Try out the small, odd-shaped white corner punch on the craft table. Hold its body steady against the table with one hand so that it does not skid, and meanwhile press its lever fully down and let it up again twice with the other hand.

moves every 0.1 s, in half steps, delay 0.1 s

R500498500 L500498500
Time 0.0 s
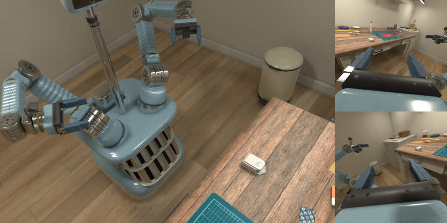C547 R414658401596507526526506403094e335662462 L500658487497507400400500503094e446679596

R515502493499502504500 L505502487502498500500
R537508481498504511500 L511510467504496501497
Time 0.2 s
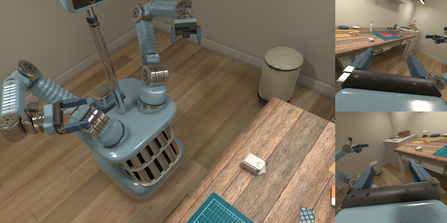C547 R414658401596507526526506403094e335662462 L500658487497507400400500503094e446679596

R566514465496506519500 L523520437509492502500
R590520453496508526500 L530526415511488504500
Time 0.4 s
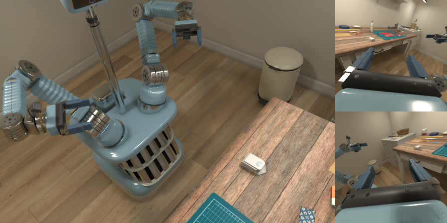C547 R418659399596511524524506403094e336661461 L501659484499509400400499501091e446677595

R607524445494510528500 L537530399513486503500
R612526442494512528500 L538532395513484503497
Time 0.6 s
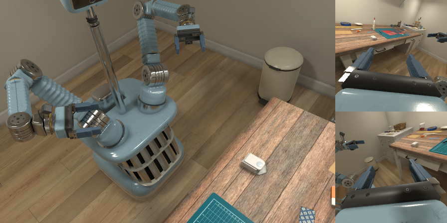C547 R427661394595520522521506402094e340657457 L504662475502513401400498497091e449672592

R612526442495512524500 L538532397511484502500
R610524442497512521500 L538530397509482502500
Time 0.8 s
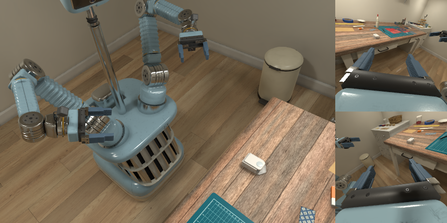C547 R437664389594529518517506402094e346653451 L508665465507517402400497492088e454666586

R610522444496512519500 L536528397507482503500
R610520444495512515500 L538526397507482505497
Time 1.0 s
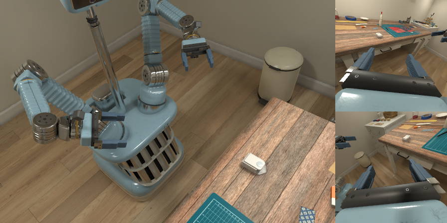C547 R448666383592536515513506401094e352650445 L511668455512520403401497487088e459661580

R612520444497512513500 L538526397505482503500
R610520444496512511500 L538526395505482503500
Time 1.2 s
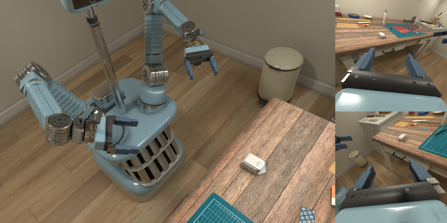C547 R458668378591541511509506401094e358649439 L515671446517523404402496481085e464656573

R610520444496510511500 L536526396505480503500
R611520446495510507500 L538524397505478503496
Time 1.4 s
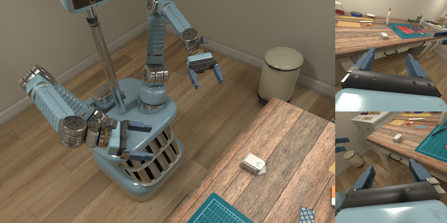C547 R468671373589544507506505400094e365647433 L519674436523524406403495476085e470652565

R613520446497512505500 L536522397504478501500
R613520446497512505500 L536520397504476501500
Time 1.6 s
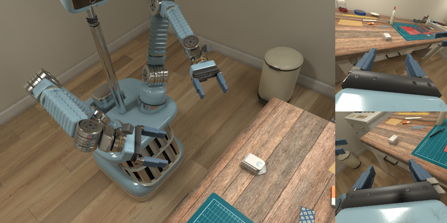C547 R479673367588547505503504400094e372647426 L522677426529527408405495469081e475649556

R611518446497512503500 L536518397505476503500
R613518446498510502500 L538520397505474503500e545496383
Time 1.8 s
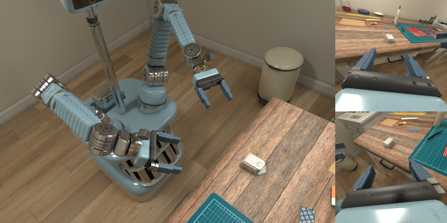C547 R489675362587549501499503400094e380648420 L526679416536528411408495462081e480647546

R613520448498510500500 L536520397507474503500
R613522448498510500500 L539520399507472503500
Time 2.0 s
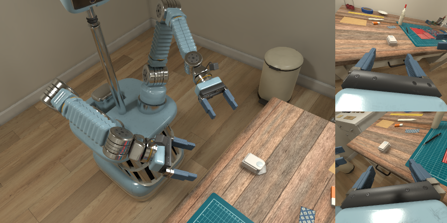C547 R500677357587549498496503400094e389650414 L529681406542531415411495454081e483646535

R613522448496510499500 L534518398507472503500
R611520448496510499500 L534518398508470500500
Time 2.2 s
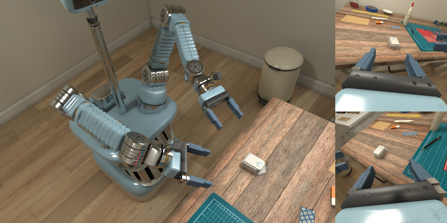C547 R511680352587550496493503400094e398653409 L533684397549534420416495447081e488647524

R606520452495510497500 L533518402508470500500
R595518456497508497500 L528516414508472500500
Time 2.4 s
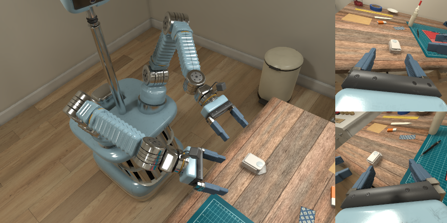C547 R521682347586550493491501400094e408658405 L536686387556536426421497438081e490649512

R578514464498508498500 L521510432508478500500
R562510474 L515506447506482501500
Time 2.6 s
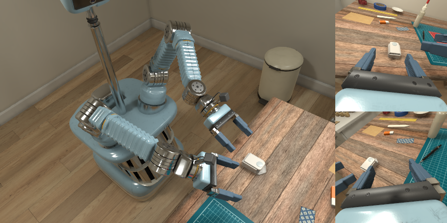C547 R530684343587549490488501401094e417663402 L539688379562539432427498432081e491653500

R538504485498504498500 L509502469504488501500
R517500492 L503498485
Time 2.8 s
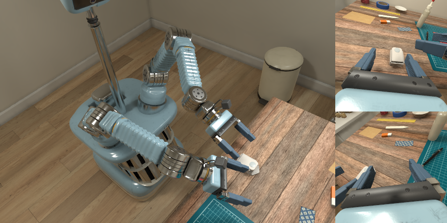C547 R535686340586549489487500401094e425668401 L540689374566541437431500428081e491656492

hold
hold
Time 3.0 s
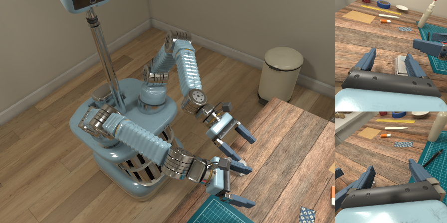C547 R537686340587549488486500401094e427670400 L540689373567541438432500427081e491658489

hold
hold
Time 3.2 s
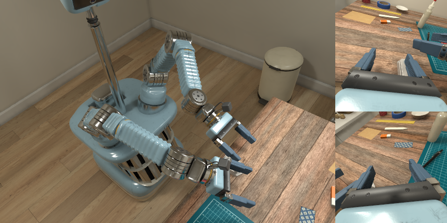C547 R537686340587549488486500401094e427670400 L540689373567541438432500427081e491658489

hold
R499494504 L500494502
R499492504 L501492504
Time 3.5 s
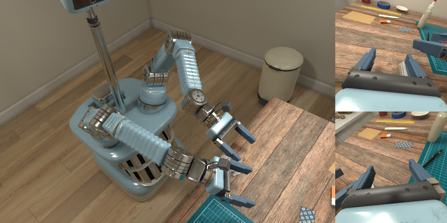C547 R537686340587548488486500401094e427670400 L540689373567541438432500427081e491658489

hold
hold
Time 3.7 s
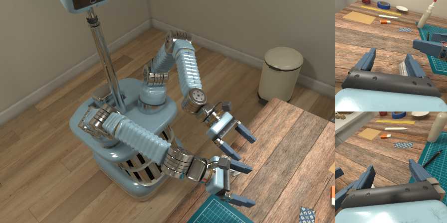C547 R537685340587548488486500401094e427670400 L541689373567541438432500427081e491658489

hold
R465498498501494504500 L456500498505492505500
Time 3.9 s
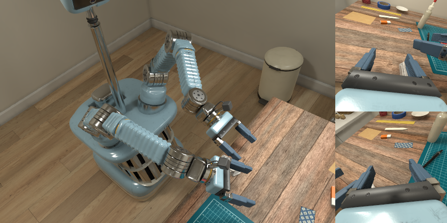C547 R537685340587549488486500401094e427670400 L541689373567541438432500427081e491658489

R431498493500488510500 L415500495511484512500
R405498489500484510500 L378500488511482512500
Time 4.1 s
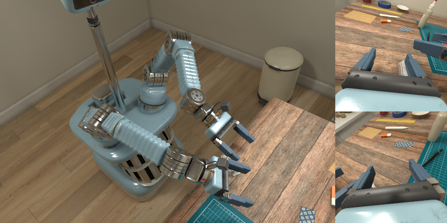C547 R533685339586550490488500401094e426670400 L537689373567543440434500425081e490658489

R412498491500484510500 L387498491508484510500
R441500495501488506500 L425498494
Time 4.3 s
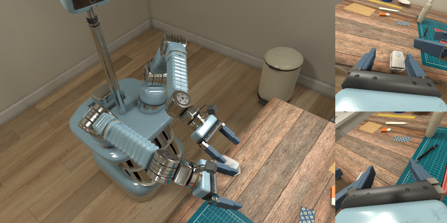C547 R524685338585553494493500400094e421668399 L525689372569548446438500421081e486658485

R473496500 L467498499
hold
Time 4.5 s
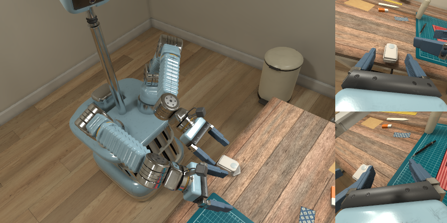C547 R519685337584554497497500400094e417667398 L519689371570550449440500420081e482658482

hold
hold
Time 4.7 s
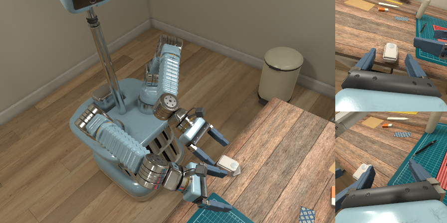C547 R519686338584554498497500400094e417667398 L519689371570550449440500420081e482658482

hold
R515498521 L507508496498500500494
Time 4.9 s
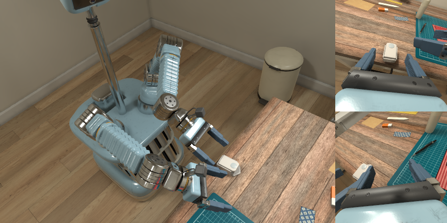C547 R519686338584554498497500400094e417667398 L519689371570550448440500420081e482658482

R532500540 L514518491498500500489
R545502555 L522530487
